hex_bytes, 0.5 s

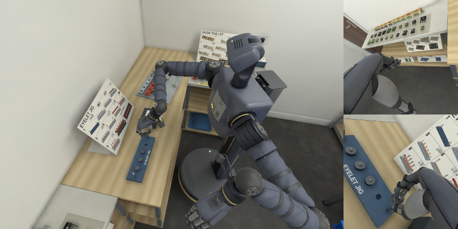R -140 880 600, 1 100 0, -96 1 -27, 20, tips 15 29 124, 24 63 126, 6 64 125, -10 43 56, -22 42 51. L 125 674 141, 0 100 0, 91 0 42, 96, tips 15 12 123, 21 -106 124, 4 -106 125, -13 -107 122, -28 -104 102. Base. Camera 990, 2 76 65, 100 -2 0

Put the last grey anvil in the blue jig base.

8FE87399D7F37F87C4F26800800800800800800800800800800800800800800800800800800800800800000800800800800800800800800800800800800800800800800800800
